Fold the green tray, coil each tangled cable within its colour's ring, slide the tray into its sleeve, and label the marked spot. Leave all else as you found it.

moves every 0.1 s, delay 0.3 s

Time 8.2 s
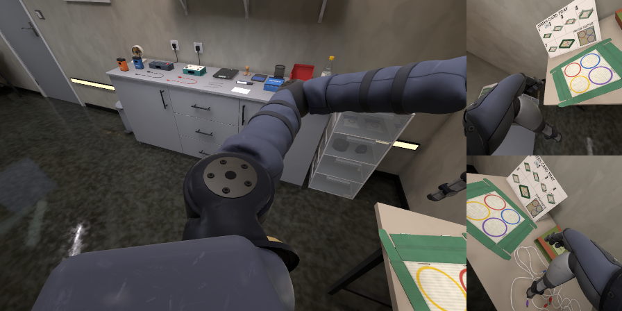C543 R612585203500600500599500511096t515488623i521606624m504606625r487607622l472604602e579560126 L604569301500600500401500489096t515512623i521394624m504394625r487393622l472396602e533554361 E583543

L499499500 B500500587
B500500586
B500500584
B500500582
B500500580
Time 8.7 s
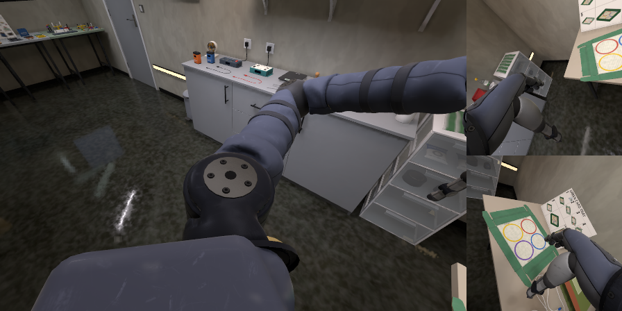C543 R612585203500600500599500511096t515488623i521606624m504606625r487607622l472604602e579560126 L604569301500600500401500489096t515512623i521394624m504394625r487393622l472396602e533554361 E583543

B500500577
B500500573
B500500569
B500500565
L500500499 B500500560
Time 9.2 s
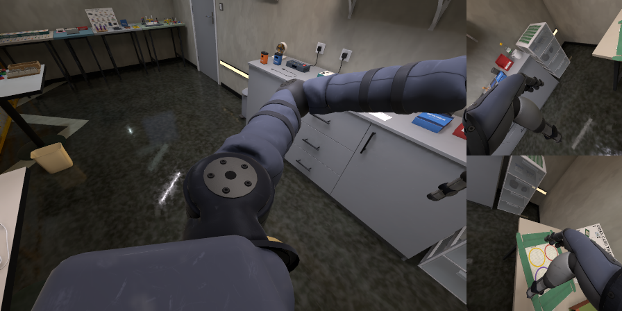C543 R612585203500600500599500511096t515488623i521606624m504606625r487607622l472604602e578560125 L604569301500600500401500489096t515512623i521394624m504394625r487393622l472396602e534554360 E583543

B500500554
B500500548
B500500542
R500500499 L500500499 B500500536
B500500529
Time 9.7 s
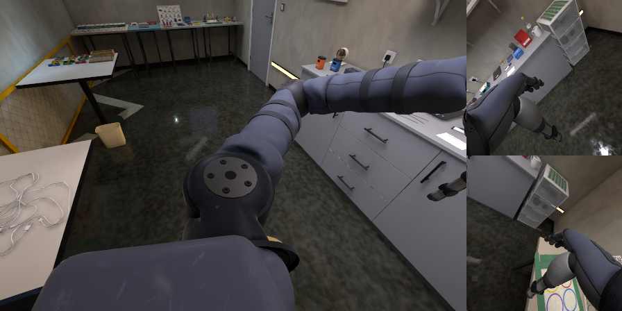C543 R612585203500600500599500511096t515488623i521606624m504606625r487607622l472604602e576560123 L604569301500600500401500489096t515512623i521394624m504394625r487393622l472396602e538554359 E583543

R500500498 B500500523
B500500516
L501499498 B500500509
R499500499 B502500502
L500500499 B508500500
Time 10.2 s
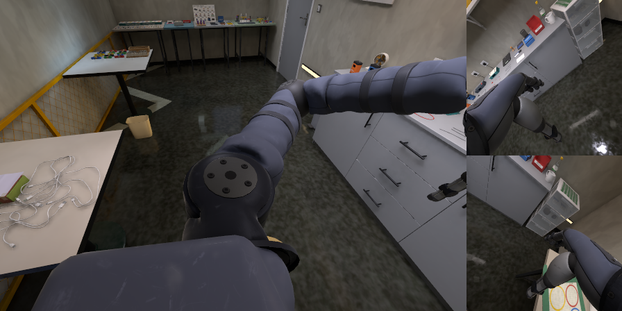C543 R612585203500600500599500511096t515488623i521606624m504606625r487607622l472604602e576560123 L604569301500600500401500489096t515512623i521394624m504394625r487393622l472396602e538554359 E583543

B516500499
B526500499
R504501501 B535500499
B544500500
B551500500
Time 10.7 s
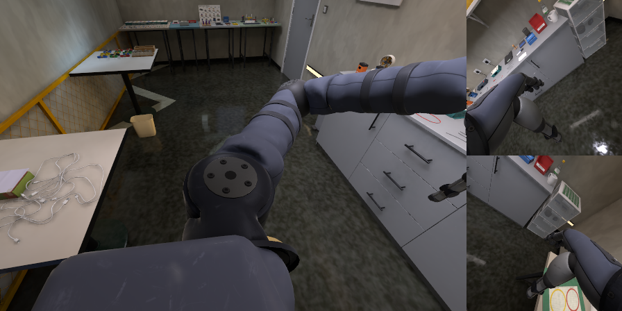C543 R612585202500600500599500511096t515488623i521606624m504606625r487607622l472604602e576560123 L604569300500600500401500489096t515512623i521394624m504394625r487393622l472396602e539555359 E583543

B557500499
B562500499
B567500499
B570500500
B571500500
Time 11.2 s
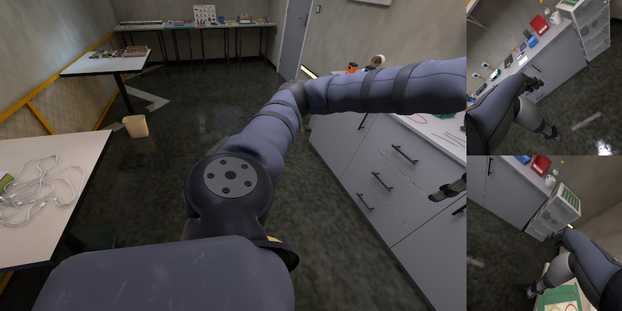C543 R612585202500600500599500511096t515488623i521606624m504606625r487607622l472604602e579560123 L604569300500600500401500489096t515512623i521394624m504394625r487393622l472396602e542555359 E583543

L501500500 B570500500
B569500499
B567500499
B564500500
B558500500
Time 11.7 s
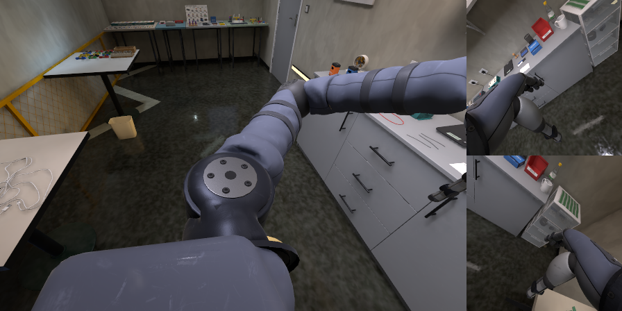C543 R612585202500600500599500511096t515488623i521606624m504606625r487607622l472604602e579560123 L604569300500600500401500489096t515512623i521394624m504394625r487393622l472396602e541554359 E583543

B552500500
B545500499
B538500500
B529500500
B519500500
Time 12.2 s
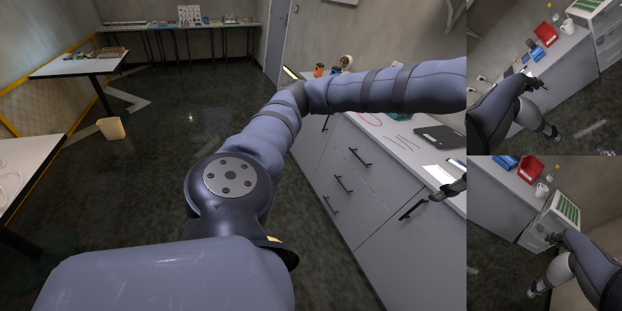C543 R612586202500600500599500511096t515488623i521606624m504606625r487607622l472604602e574560123 L604569300500600500401500489096t515512623i521394624m504394625r487393622l472396602e537554359 E583543

B509500500
B503500498
B500500493
B499500486
B500500478
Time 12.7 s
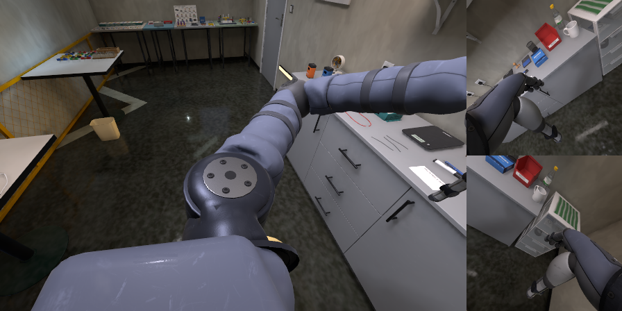C543 R612586202499600500599501511096t515488623i521606624m504606625r487607622l472604602e574560123 L604569300500600500401500489096t515512623i521394624m504394625r487393622l472396602e537554359 E583543

B500500471
L501500498 B500500464
R499500499 L500500498 B500500457
B500500451
R499500498 B500500446
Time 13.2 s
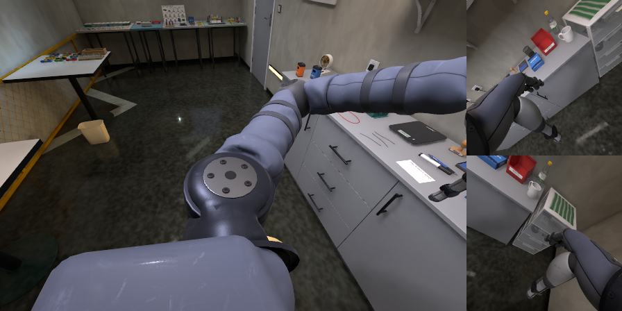C543 R612585202500600500599500511096t515488623i521606624m504606625r487607622l472604602e575560122 L604569300500600500401500489096t515512623i521394624m504394625r487393622l472396602e538554359 E583543

B500500441
B500500435
B500500431
L500499499 B500500427
B500500423
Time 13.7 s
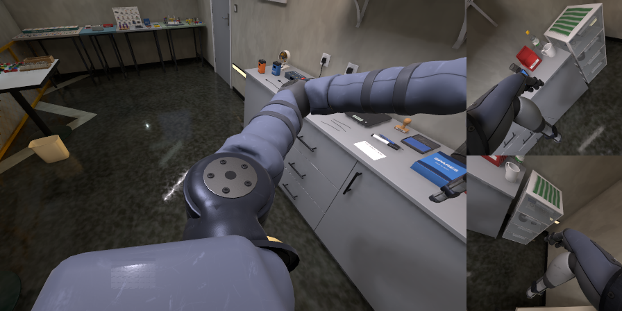C543 R612585202500600500599500511096t515488623i521606624m504606625r487607622l472604602e575560122 L604569300500600500401500489096t515512623i521394624m504394625r487393622l472396602e538554359 E583543

B500500420
B500500418
B500500416
B500500414
B500500413
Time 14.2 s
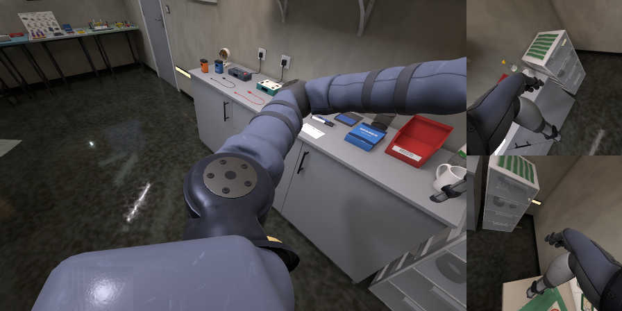C543 R612585202500600500599500511096t515488623i521606624m504606625r487607622l472604602e572560120 L604569300500600500401500489096t515512623i521394624m504394625r487393622l472396602e542554357 E583543

B500500414
B500500415
B500500416
B500500417
B500500420
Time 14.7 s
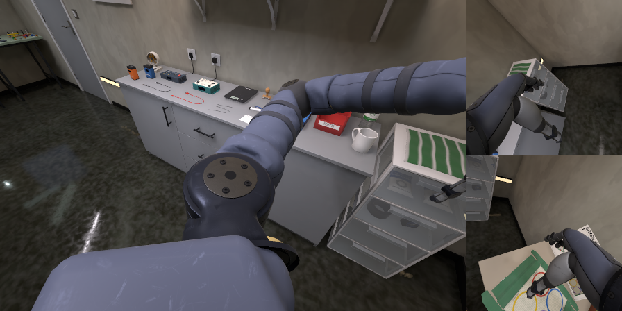C543 R612585202500600500599500511096t515488623i521606624m504606625r487607622l472604602e572560120 L604569300500600500401500489096t515512623i521394624m504394625r487393622l472396602e543554357 E583543

B500500423
B500500427
B500500431
B500500436
B500500440
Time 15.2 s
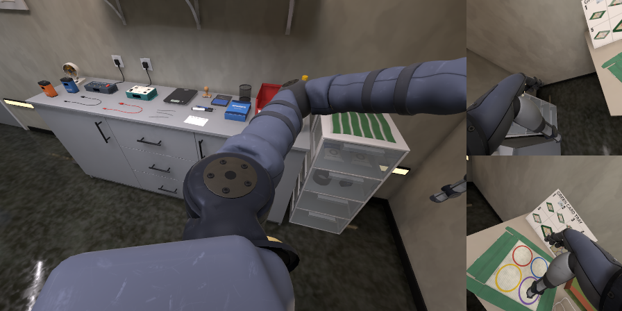C543 R612585202500600500599500511096t515488623i521606624m504606625r487607622l472604602e575560122 L604569300500600500401500489096t515512623i521394624m504394625r487393622l472396602e538554359 E583543

B500500446
B500500452
L499500501 B500500459
R500500501 B500500465
B500500472
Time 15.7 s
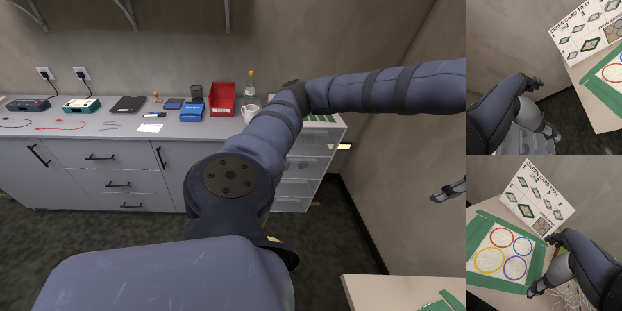C543 R612585202500600500599500511096t515488623i521606624m504606625r487607622l472604602e575560122 L604569300500600500401500489096t515512623i521394624m504394625r487393622l472396602e539554359 E583543

B500500479
R500500501 B500500486
L499500501 B500500493
R500499501
hold
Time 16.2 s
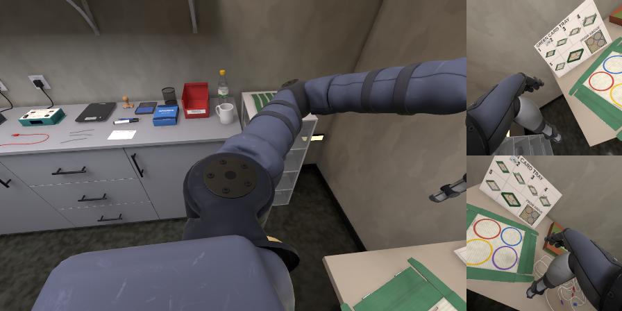C543 R612585202500600500599500511096t515488623i521606624m504606625r487607622l472604602e575560122 L604569300500600500401500489096t515512623i521394624m504394625r487393622l472396602e539554359 E583543

hold
R500500500
hold
L500500500
hold
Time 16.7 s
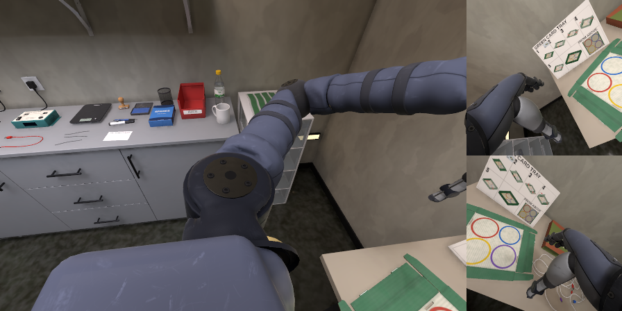C543 R612585202500600500599500511096t515488623i521606624m504606625r487607622l472604602e575560122 L604569300500600500401500489096t515512623i521394624m504394625r487393622l472396602e538554359 E583543

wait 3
E497500
E482502
E456506
E424511
E393515
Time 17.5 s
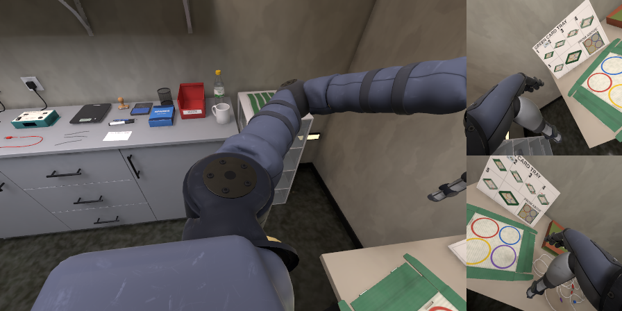C543 R613585204500600500599500513096t515488623i521606624m504606625r487607622l472604602e577560124 L603569302500600500401500487096t515512623i521394624m504394625r487393622l472396602e536554359 E582543

E368518
E350520
E341522
E342522
E353520
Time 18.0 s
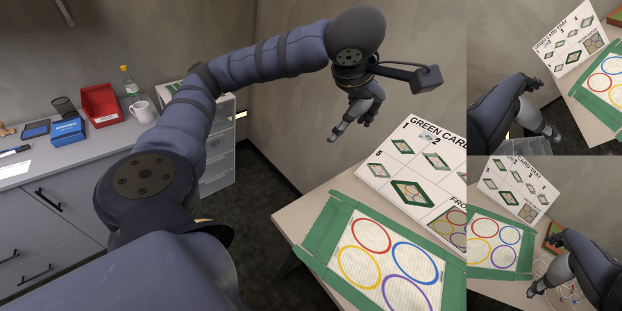C547 R609584268500600500577500563096t515488623i521606624m504606625r487607622l472604602e621559181 L549568346500600500423500437096t515512623i521394624m504394625r487393622l472396602e462553360 E550547

E372517
E400514
E433509
hold
hold
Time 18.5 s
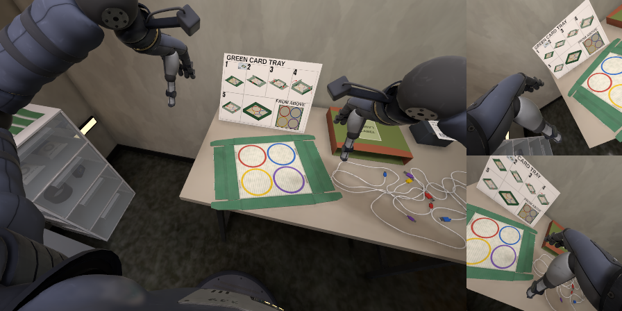C553 R554582334500600500513500599096t515488623i521606624m504606625r487607622l472604602e622557279 L457566350500600500487500401096t515512623i521394624m504394625r487393622l472396602e384551300 E507553

hold
hold
hold
hold
hold
B504500500
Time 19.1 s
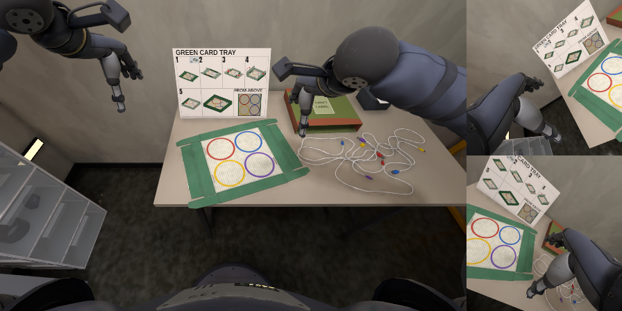C554 R541582340500600500501500600096t515488623i521606624m504606625r487607622l472604602e615556294 L442565344500600500499500400096t515512623i521394624m504394625r487393622l472396602e377551286 E500554

B515500500
B526500500
B527500500
B516500500
hold
hold
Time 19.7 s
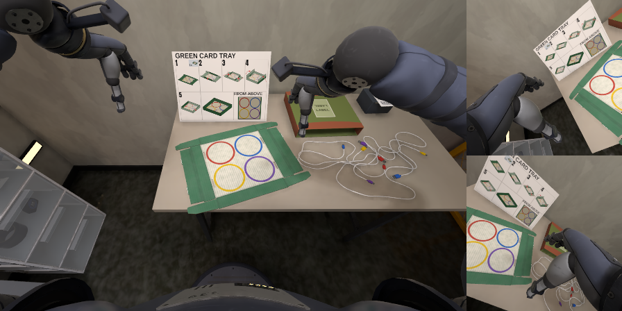C554 R541582340500600500501500600096t515488623i521606624m504606625r487607622l472604602e616556294 L442565344500600500499500400096t515512623i521394624m504394625r487393622l472396602e377551286 E500554

hold
hold
hold
hold
hold
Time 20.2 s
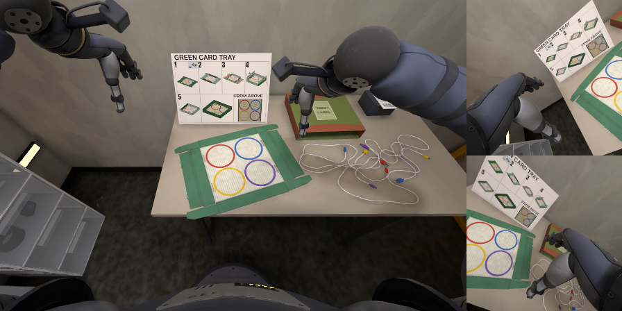C554 R541581341500600501501499600096t515488623i521606624m504606625r487607622l472604602e616557296 L442564344500600501499501400096t515512623i521394624m504394625r487393622l472396602e376551288 E500554

hold
hold
hold
R495511512502499500500t500506501i500494501m500493500r500493500l500495503 L503513509502501500500t500494501i500506501m500507500r500507500l500505503
R490522523504499500500t500512501i500488501m500488500r500488500l500491505 L507528518504501500500t500489501i500512501m500512500r500512500l500509505
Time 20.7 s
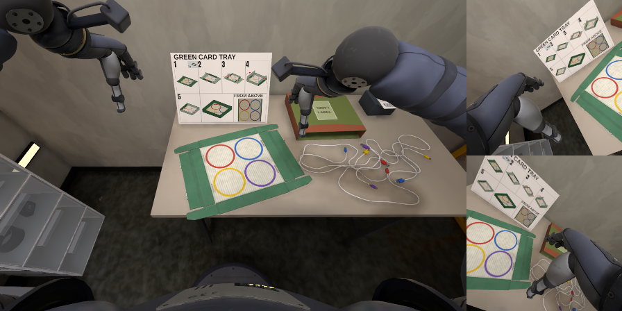C554 R541581341500600500501500600096t515488623i521606624m504606625r487607622l472604602e615557295 L442565344500600500499500400096t515512623i521394624m504394625r487393622l472396602e377551286 E500554

R486531530506498500500t500512501i500487501m500488500r500488500l501491504 L510539522505502499500t500488501i500513501m500512500r500512500l500509504
R483534534507498501500t500512500i500489500m500488500r500488500l501490504 L511543524507502499500t500487500i500511500m500512500r500512500l501510504
R482537536508498501500t500512500i500489500m500488500r500488500l500492503 L512545525508502499500t500488500i500511500m500512500r500512500l501508503
R482537536508498501500t500512500i500489500m500488500r500488500l500487502 L512546526508502500500t500488500i500511500m500512500r500512500l500514502
R482538536508498501500t500512500i500489500m500488500r500488500l500486501e483519508 L512547527508502500500t500488500i500511500m500512500r500512500l500514501
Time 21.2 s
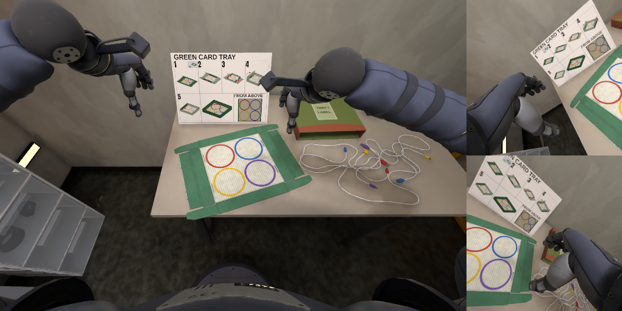C554 R536591350500600506498494600078t515500624i521592626m504594625r488594622l472595607e613561296 L446577351501600506497506400078t515500624i521408626m504406625r488406622l472405607e377556286 E500554

R482537537508498501500t500511500i500488500m500488500r500488500l500489500 L512547527508502499500t500489500i500512500m500512500r500512500
R482537537508498501500t500510500i500488500m500488500r500488500l500491499 L512547526508502499500t500490500i500512500m500512500r500512500l500509499e510522504
R482537536508498501500t500509500i500488500m500488500r500488500l500490500 L512546526508502499500t500491500i500512500m500512500r500512500l500510500
R483537536509498500500t500509500i500494500m500495500r500495500l500496500 L512546526509503499500t500491500i500506500m500505500r500505500l500504500
R483537537509498501500t500503500i500496500m500495500r500496500l500495500 L512547526509502499500t500497500i500504500m500505500r500504500l500505500
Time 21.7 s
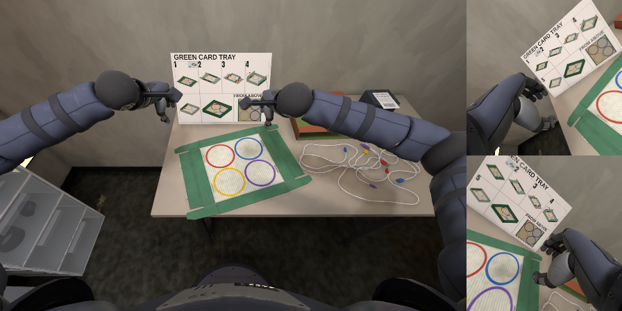C554 R526613372498598520495480598038t515519624i521572626m504573625r488573622l472575609e601574302 L453605367502598521493521402038t515481624i521428626m504427625r488427622l473425609e382571289 E500554

R482538537508497501500t500504500 L512547527508502499500t500496500m500502500
R482538537508497501500t500504499i500496499m500498499e467518507 L512546527508502500500t500496499i500504499m500502499e521526506
R482537537509498501500t501516495i500491497m500496498e464517506 L512546527508502500500t501484495i500509497m500505498e524526506
R483535536509498501500t500501500i500500499m500501500 L512545526508502499500t500499500i500500499m500501500e526528504
R486530529507498501500i500503501m500501501 L509538521507502499500i500497501m500499501e524525502
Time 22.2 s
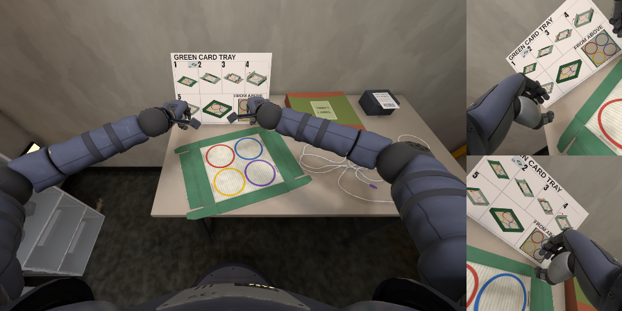C554 R516633392496594534490466594021t515528624i521564626m504564625r488565622l472567609e586585306 L460629382504594534489534407021t515472624i521436626m504435625r488435622l472433609e392585291 E500554

R489522522505499501500 L506528516505501499500e519518501
R494511512 L504514509
hold
R501499500 L500499500501500500500
hold
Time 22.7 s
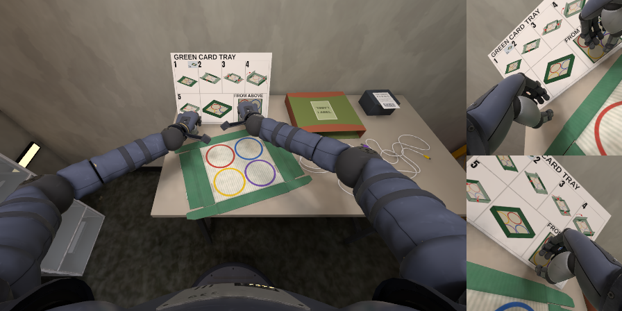C554 R510646406494590543488457589020t515530624i521564625m504565625r488565622l472567609e571591307 L464646391507590542487543411019t515470624i521436625m504436625r488435622l472433609e401595292 E500554

hold
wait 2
R501499501
hold
hold
R499500500
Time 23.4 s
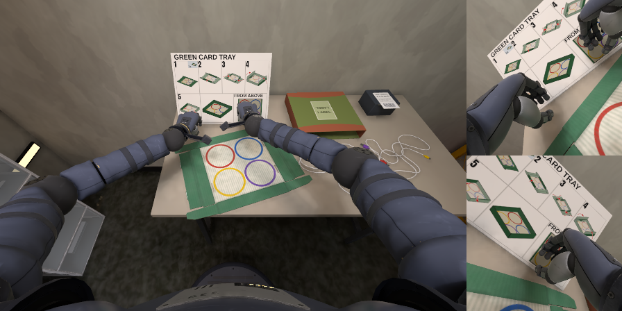C554 R510646406494590543488456589020t515529624i521564626m504565625r488565622l472567609e569591307 L464646392507590543487544411020t515471624i521436626m504436625r488435622l472433609e403596293 E500554

hold
hold
R499511504 L499511504
R497522508 L497522508
R496527510 L496528510
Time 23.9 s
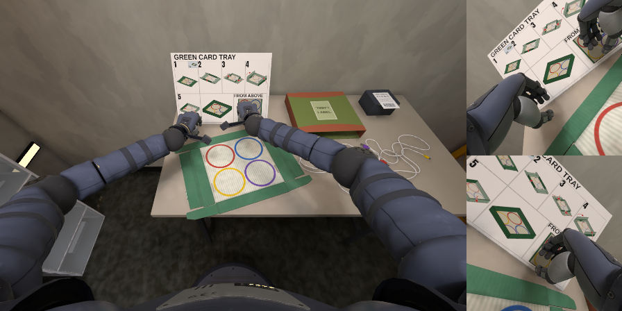C554 R510646407494590543488456589020t515529624i521564626m504565625r488565622l472567609e569591307 L464646392507590543487544411020t515471624i521436626m504436625r488435622l472433609e402596293 E500554

R497526509 L497526509
R498522505 L498521505
R499516501 L499515501
R500508499 L500508499
hold
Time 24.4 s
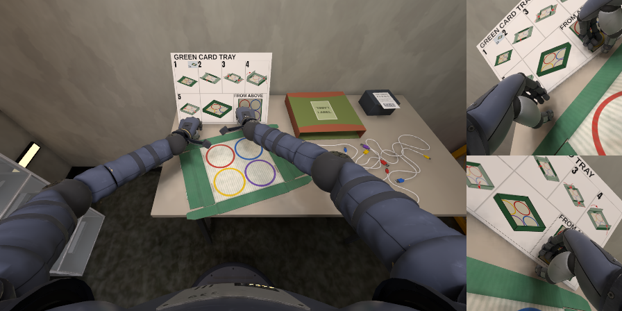C554 R509658411494590543488457589020t515529624i521564626m504565625r488565622l472567609e558594306 L463658396507590543487544411020t515471624i521436626m504436625r488435622l472433609e408600292 E500554

hold
Rt500496501 Lt500504501
R501503500t500495501 L501503500t500505501
R503501493 L502501497
R505499485t500494502 L502499493t500506502
R507499479t500493502e534506494 L503498489t500507502e493499496
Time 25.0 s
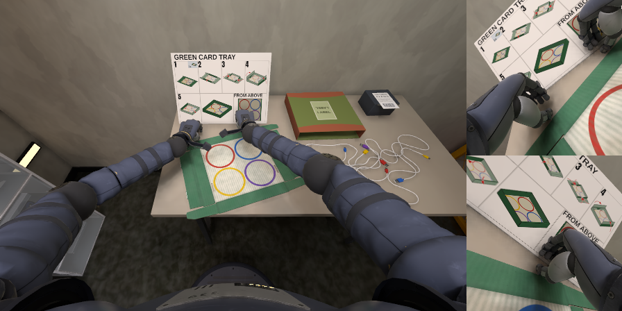C554 R508660411494590543488456589017t515532624i521564626m504564625r488565622l472567609e553595306 L463660396507590543487544411016t515467624i521436626m504436625r488435622l472433609e410602293 E500554

R507499476 L504499486t500507502
R506501474t500495501 L504500485t501506501
R505501475 L504501486
R506501475 L504501486
R506501475t500495500 L504501486
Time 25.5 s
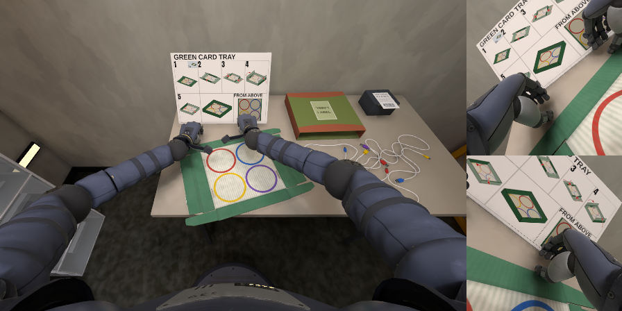C554 R511659400494590543488456589020t515529625i521564626m504564625r488565622l472567609e568599303 L464659390507590544487544411020t515471625i521436626m504436625r488435622l472433609e407603290 E500554

R506501475e521504491 L504501485
R506501475t500496500e520503491 L504501486
R506502475e519503490 L503501486t500503500
R506502475 L503501486
R506501476 L504501487
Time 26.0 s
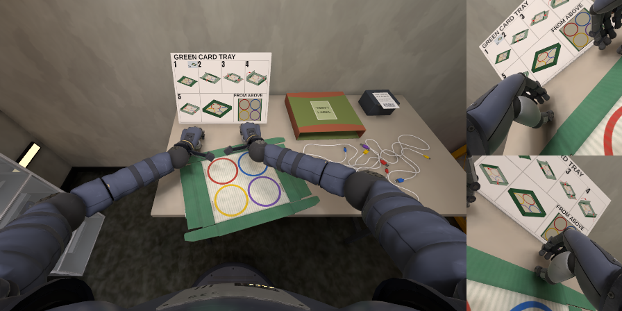C554 R513659389494590544488456589022t515528624i521564626m504564625r488565622l472567609e578601298 L466659384507590544486544411021t515472625i521436626m504436625r488435622l472433609e405604287 E500554

R505501478t499498501 L504501488
R504501487
R502501495 Lt500502501
L500501500
hold
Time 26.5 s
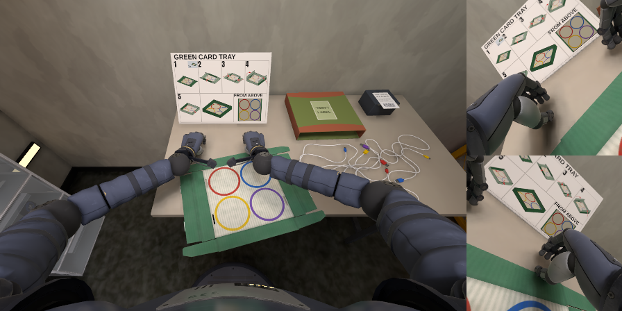C554 R516659377494590543488456589021t515528625i521564626m504564625r488565622l472567609e587603292 L468659377507590543487544411021t515472624i521436626m504436625r488435622l472433609e403606283 E500554

R501501499t500498500 L501501501t500501500
R507501498 L507501506
R514501497 L515501512e515500512
R518501496 L520501515e520501515
R519501496 L521501516e521502514
R517501496 L520501514t500501500e521502513
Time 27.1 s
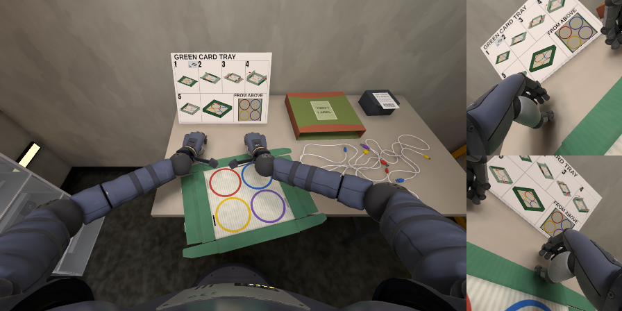C554 R518659376494590543488456589020t516529624i521564626m504564625r488565622l472567609e588603291 L470659379507590543487544411020t515471624i521436626m504436625r488435622l472433609e404606284 E500554

R514501497 L517501513
R509501498t498498501 L510501508
hold
Lt501501501
Rt498497500
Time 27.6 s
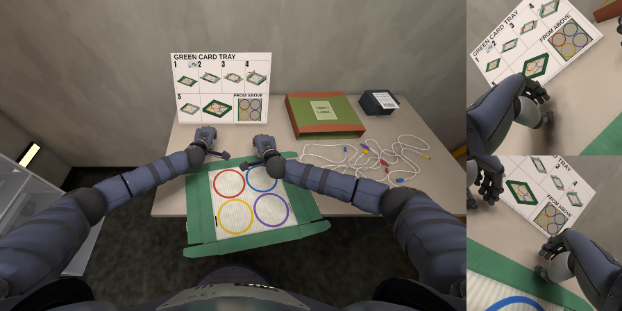C554 R526659374494590543488456589020t516530624i521564626m504564625r488565622l472567609e596602288 L480659386507590543486544411020t514471624i521436626m504436625r488435622l472433609e415606291 E500554

R500498500t498493500i500503500m500503500r500503500l500504500 L500499500
R501487500t498483500i500512500m500512500r500512500l500512500 L500492501
R503475497500499499500t499481500i500512500m500512500r500512500l500512500e513486504 L500483501t501502500
R512474484499493499500t501490500i500509500m500509500e528479496 L500478500t500500499
R523482470498488499500t502499500e542475483 L499480499
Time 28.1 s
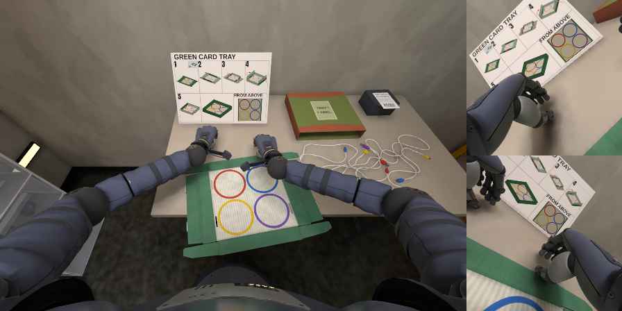C554 R527659374494590543488457589025t514526625i521566626m504566625r488567622l472569609e596602287 L480659386507590543487544411020t515471625i521436626m504436625r488435622l472433609e415606291 E500554

R531492461497485498500t501503500e546474474 L500488499
R534497459497484498500t501503500e544473470
R534501458497483499500e540471468
R532501459497483499500
R532501458496483498500
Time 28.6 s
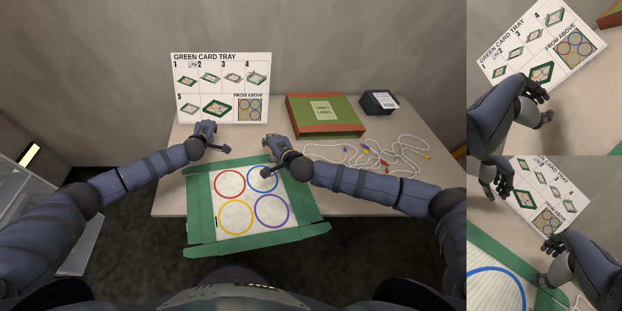C554 R536649361490591539472460587047t515515625i521577626m504577625r488577622l472579609e612591282 L480651386507590543487544411020t515471624i521436626m504436625r488435622l472433609e412603292 E500554

R533500458496483498500
R533500458497484498500
R533501458497484498500
R533501459497483498500
R533501459496483498500
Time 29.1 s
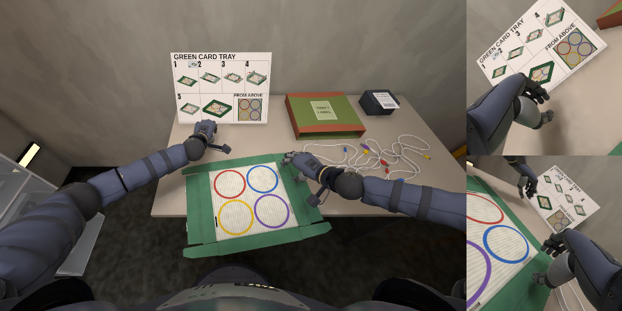C554 R554649338482594530445465576046t515516625i521577626m504577625r488578622l472579609e630576264 L480651386507590543487544411020t515471624i521436626m504436625r488435622l472433609e412603292 E500554

R533501459496484498500
R532502460497484498500
R526509466497487499500
R518516475497490499500
R509521487
